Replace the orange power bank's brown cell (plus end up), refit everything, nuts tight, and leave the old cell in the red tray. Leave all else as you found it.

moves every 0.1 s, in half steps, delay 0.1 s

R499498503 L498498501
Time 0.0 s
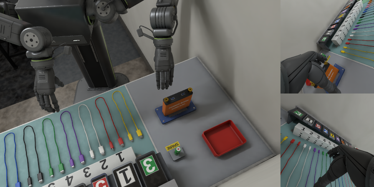C558 R421643340500600500500500400081t513490603i518589604m503590605r489590602l476588586e349579384 L508648363500600500500500600081t513510603i518411604m503410605r489410602l476412586e524606459

R499496503 L498496501
R499488503e502490499 L497486504e502488499
R496474502e502476499 L497474504e500474500
R496458502e502460499 L497458504e500460500
R496446502e500450500 L496446502e501452497
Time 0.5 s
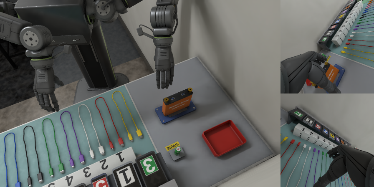C558 R421641340500600500500500400081t513490603i518589604m503590605r489590602l476588586e350577384 L508647363500600500500500600081t513510603i518411604m503410605r489410602l476412586e524604459

R498434501e501444502 L498434501e501446497
R499434503e501444502 L498432501e501446497
R499440503e500446500 L499440503e502446499
R497442504e500446500 L497442504e502446499
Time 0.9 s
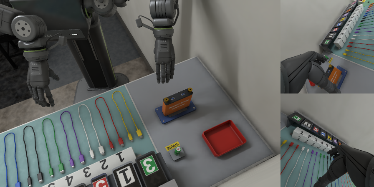C558 R421631340500600500500500400081t513490603i518589604m503590605r489590602l476588586e349568385 L508637362500600500500500600081t513510603i518411604m503410605r489410602l476412586e524596459

R496442502e502446499 L497442504e502446499
R496446502e502446499 L498444501e501446497
R496446502e502446499 L498444501e501446497
R498446501e502446499 L498444501e501446497
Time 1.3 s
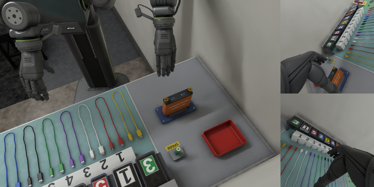C558 R421622340500600500500500400081t513490603i518589604m503590605r489590602l476588586e349559385 L508628363500600500500500600081t513510603i518411604m503410605r489410602l476412586e524587459

R499444503e502446499 L496444502e500446500
R499444503e502448499 L497444504e500446500
R497446504e502448499 L497446504e500448500
R496448502e502448499 L497446504e502448499
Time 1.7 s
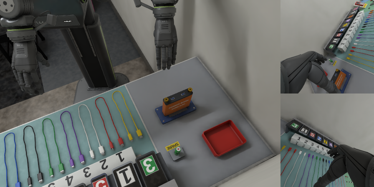C558 R421613340500600500500500400081t513490603i518589604m503590605r489590602l476588586e349550385 L508619362500600500500500600081t513510603i518411604m503410605r489410602l476412586e524577459

R496446502e502448499 L498446501e501448497
R498448501e502448499 L498448501e501448497
R499446503e502448499 L498446501e501448497
R497452504e503450496 L497450504e500448500
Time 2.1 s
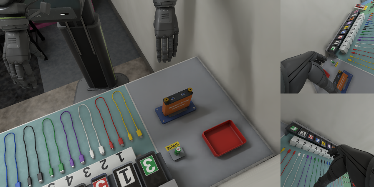C558 R421604340500600500500500400081t513490603i518589604m503590605r489590602l476588586e349542385 L508610362500600500500500600081t513510603i518411604m503410605r489410602l476412586e524569459

R497460504e503452496 L497460504e500450500
R496474502e503466496 L497474504e500464500
hold
hold
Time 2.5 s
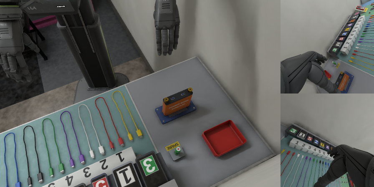C558 R421597340500600500500500400081t513490603i518589604m503590605r489590602l476588586e349534385 L508603363500600500500500600081t513510603i518411604m503410605r489410602l476412586e524561459

hold
hold
hold
B502499504
B508494515
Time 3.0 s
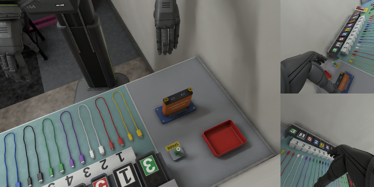C558 R421597340500600500500500400081t513490603i518589604m503590605r489590602l476588586e350533384 L508603363500600500500500600081t513510603i518411604m503410605r489410602l476412586e524560459

B517488532
B526483547
B532479558
B536477566
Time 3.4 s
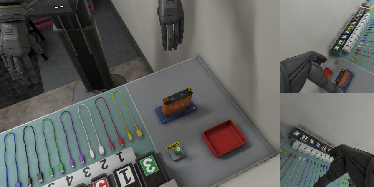C558 R427597336500600500509500400081t513490603i518589604m503590605r489590602l476588586e351533374 L512603366500600500491500600081t513510603i518411604m503410605r489410602l476412586e519560463

B538476569
B537477567
B533479560
B527483550
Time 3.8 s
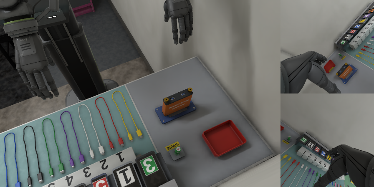C558 R441597326500600501529501404081t513490603i518589604m503590605r489590602l476588586e360533349 L518603373500600500471500596081t513510603i518411604m503410605r489410602l476412586e506560470

B519488536
R496496506 B510493520
hold
hold
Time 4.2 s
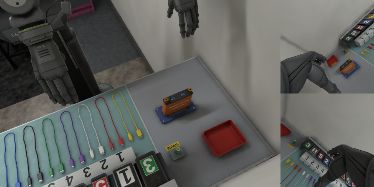C558 R450597322500600501539501408081t513490603i518589604m503590605r489590602l476588586e367533336 L522603377500600500460500592081t513510603i518411604m503410605r489410602l476412586e497560473

hold
hold
L497498495
hold
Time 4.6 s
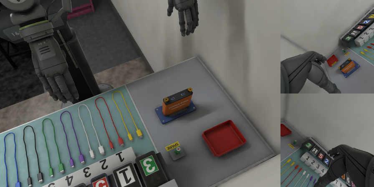C558 R450597323500600500539500408081t513490603i518589604m503590605r489590602l476588586e367533336 L522603379500600500460500592081t513510603i518411604m503410605r489410602l476412586e498560473

hold
hold
hold
hold
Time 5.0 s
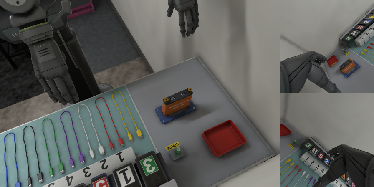C558 R450597323500600500539500408081t513490603i518589604m503590605r489590602l476588586e367533336 L522603378500600500460500592081t513510603i518411604m503410605r489410602l476412586e498560473

hold
hold
Lr500501500
Li501500500m501500500r500517501l501507503
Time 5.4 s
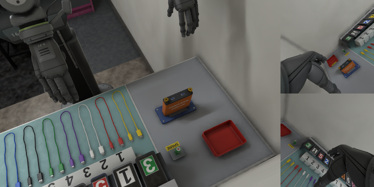C558 R450597323500600500539500408081t513490603i518589604m503590605r489590602l476588586e367533336 L522603378500600500460500592081t513510603i518411604m503410605r489410602l476412586e498560473

Li502500500r501544490l503531505
Lm502500500r502554465l506551489
Lr502539456l505547465
Ll504525460
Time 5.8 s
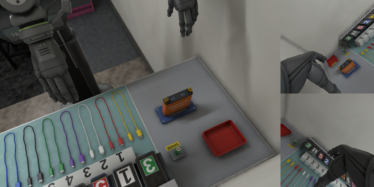C558 R450597323500600500539500408081t513490603i518589604m503590605r489590602l476588586e367533336 L522603378500600500460500592081t513510603i519411604m504410605r490452593l478442591e498560473

Ll501505475
Ll500500493
Lr500499496l500499497
L503504501498498501500r500500498l500500498
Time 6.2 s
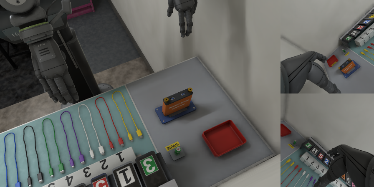C558 R450597323500600500539500408081t513490603i518589604m503590605r489590602l476588586e367533336 L522603378500600500460500592081t513511603i520411604m505410605r492467559l482468553e498560473

L514518497496496502500e513524498
L533540490492492506500r500499499l500500499e526548494
L548568480491490509500r500499499e539572485
L557596466492490511500e550590470
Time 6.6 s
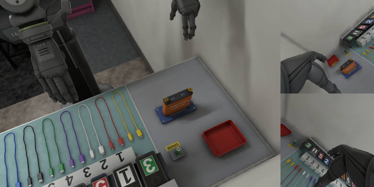C558 R450597323500600500539500408081t513490603i518589604m503590605r489590602l476588586e367533336 L525607377497600497458501591081t513511603i520411604m505410605r492467556l482467550e499563473

L553620450493492508500e554596452
L542634432497496504500e559600434
L527634421504500498500e556588420
L514622417507506492500
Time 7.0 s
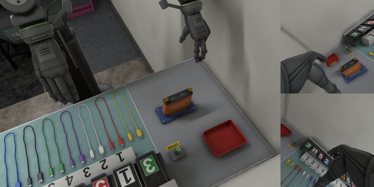C558 R450597323500600500539500408081t513490603i518589604m503590605r489590602l476588586e367533336 L534626368492599494454502589081t513511603i520411604m505410605r492466556l482467550e508578466

L505604421510508488500
L499578436509510487500
L498552456505508488500e520522447
L497528477e511510470
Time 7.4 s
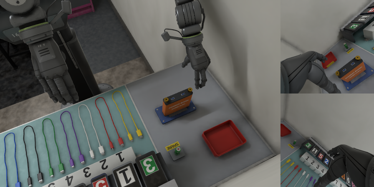C558 R450597323500600500539500408081t513490603i518589604m503590605r489590602l476588586e367533336 L536643356497600499458499591081t513511603i520411604m505410605r492466556l482467550e515588453

Le506502486
L496502497
L497498499
hold
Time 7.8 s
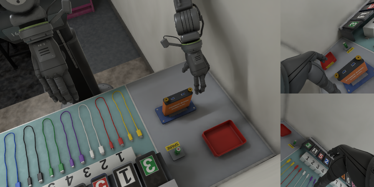C558 R450597323500600500539500408081t513490603i518589604m503590605r489590602l476588586e367532336 L536646354499600500460500591081t513511603i520411604m505410605r492466556l482467550e516589449

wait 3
L495496503
hold
L495496503
hold
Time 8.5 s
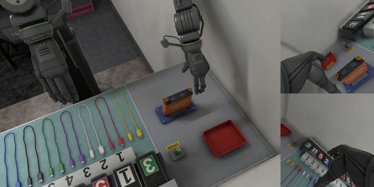C558 R450597323500600500539500408081t513490603i518589604m503590605r489590602l476588586e367532336 L536646354500600500460500591081t513511603i520411604m505410605r492466556l482467550e516589449

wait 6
L496498502502502499500i500501500
L498500501502514499500t500494501i500509501m500506500
L499504498499528498500t500489501i500514501m500512500
L499506498499538498500t500489501i500514501m500512500
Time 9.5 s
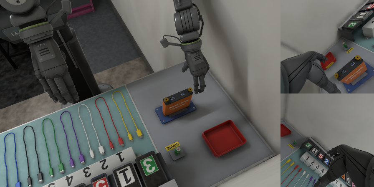C558 R450597323500600500539500408081t513490603i518589604m503590605r489590602l476588586e367532336 L535645354500600500461500592081t513510604i520414605m505411605r492466556l482467550e516589449

L500508500500542500500t500488500i500512500m500512500
L500508500500544500500t500488500i500511500m500512500
L500508500500544500500t500487500i500511500m500512500
L499508498500544500500t500487500i500510500m500512500
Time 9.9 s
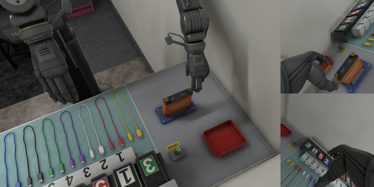C558 R450597323500600500539500408081t513490603i518589604m503590605r489590602l476588586e367532336 L536647354500600501483499599053t513495604i520431605m505427605r492466556l482467550e516589448

L499508498500544500500t500490500i500505500m500505500
L499508498500544500500t500497500i500504500m500505500
L500508500499546498500t500497500m500504500
L500508500499546498500t500496499i500504499m500504499
